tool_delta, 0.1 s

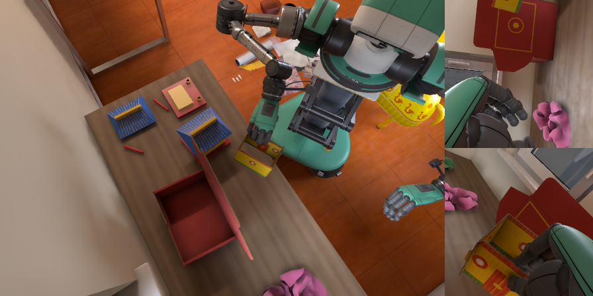R 136 850 339, -6 96 -29, -30 -29 -91, 0, tips 15 40 124, 20 53 125, 4 51 125, -13 48 121, -28 48 109. L 533 900 114, -32 71 -62, 95 23 -23, 21, tips 15 -29 124, 21 -65 126, 4 -65 125, -13 -65 122, -28 -67 109. Base. Camera 1135, 0 94 34, 100 0 0

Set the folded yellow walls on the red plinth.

R439490477504498503500t500518493i500487494m500495497r500498499l498500500 L499503500500499500499t500500500r500500500l500500500 B500500500
